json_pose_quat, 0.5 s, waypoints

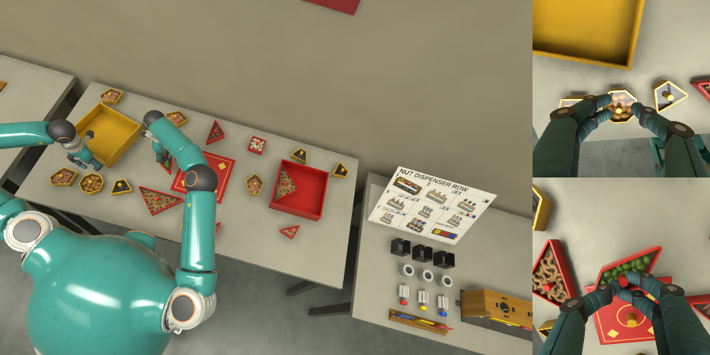R 506 129 98, 0 -1 -100, 100 7 0, 0, tips 0 -8 144, 12 14 147, -12 1 142. L 347 348 105, 1 0 -100, 0 -100 0, 26, tips 0 22 146, 12 -21 146, -12 -20 146. Base. Camera 42 -315 1208, 44 4 -89, 37 -92 14
{"right": {"position": [0.506, 0.129, 0.098], "rotation": [0.005, 0.684, 0.730, -0.003], "gripper": 0.000, "thumb": [0.000, -0.008, 0.144], "index": [0.012, 0.014, 0.147], "middle": [-0.012, 0.001, 0.142]}, "left": {"position": [0.347, 0.348, 0.105], "rotation": [0.001, -1.000, 0.000, -0.004], "gripper": 0.026, "thumb": [0.000, 0.022, 0.146], "index": [0.012, -0.021, 0.146], "middle": [-0.012, -0.020, 0.146]}, "base": [0.000, 0.000, 0.000]}

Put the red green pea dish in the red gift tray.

{"right": {"position": [0.521, 0.012, 0.115], "rotation": [0.003, 0.567, 0.824, -0.006], "thumb": [0.000, 0.000, 0.140], "index": [0.012, -0.002, 0.141], "middle": [-0.012, 0.003, 0.143]}, "left": {"position": [0.348, 0.348, 0.105], "thumb": [0.000, 0.023, 0.145], "middle": [-0.012, -0.021, 0.146]}}
